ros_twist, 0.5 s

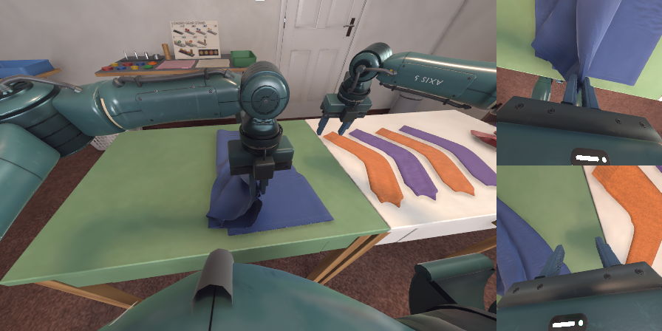R 535 -345 268, 25 -5 -97, -17 -99 1, 59. L 339 -67 264, 0 0 -100, 0 -100 0, 11. Base. Head -9 43. Camera 111 -12 552, 72 -11 -68, -15 -99 0

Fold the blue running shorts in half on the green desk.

right_twist: {linear: {x: 0.000, y: 0.000, z: 0.000}, angular: {x: 0.00, y: 0.00, z: 0.00}}
right_gripper: {position: 0.059}
left_twist: {linear: {x: 0.000, y: 0.000, z: 0.000}, angular: {x: 0.00, y: 0.00, z: 0.00}}
left_gripper: {position: 0.006}
cmd_vel: {linear: {x: 0.000, y: -0.137}, angular: {z: 0.000}}
head: {pan: 0.00, tilt: 0.00}
